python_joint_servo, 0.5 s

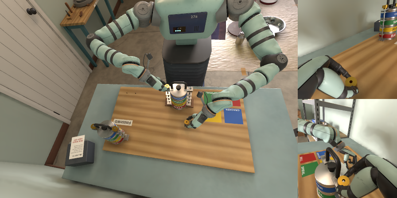R joints 75 70 -60 117 113 -50 47, 455 -77 184, -34 46 -82, 81 59 -1, 10, tips 13 23 104, 13 55 105, 6 38 52. L joints 64 44 -58 89 80 -45 61, 582 32 54, -16 -55 -82, -96 28 0, 10, tips 13 -24 104, 13 -55 105, 5 -37 53. Torso joints 206. Base. Camera 835 16 775, -44 -25 -86, -17 97 -19
right.servo_j([1.304, 1.228, -1.041, 2.046, 1.979, -0.871, 0.825])
right.gripper.move(0.010)
right.move_thumb(0.013, 0.023, 0.104)
right.move_index(0.013, 0.055, 0.105)
right.move_middle(0.006, 0.038, 0.052)
left.servo_j([1.118, 0.771, -1.005, 1.551, 1.395, -0.792, 1.063])
left.gripper.move(0.010)
left.move_thumb(0.013, -0.024, 0.104)
left.move_index(0.013, -0.055, 0.105)
left.move_middle(0.005, -0.037, 0.053)
torso.move(0.206)
base.move(0.000, 0.000, 0.000)

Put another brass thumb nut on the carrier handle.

right.servo_j([1.304, 1.229, -1.042, 2.046, 1.979, -0.871, 0.826])
right.gripper.move(0.000)
right.move_thumb(0.016, 0.034, 0.102)
right.move_index(0.014, 0.045, 0.102)
left.servo_j([1.231, 0.975, -0.945, 1.840, 1.684, -0.962, 1.082])
left.gripper.move(0.000)
left.move_thumb(0.014, -0.034, 0.102)
left.move_index(0.014, -0.046, 0.102)
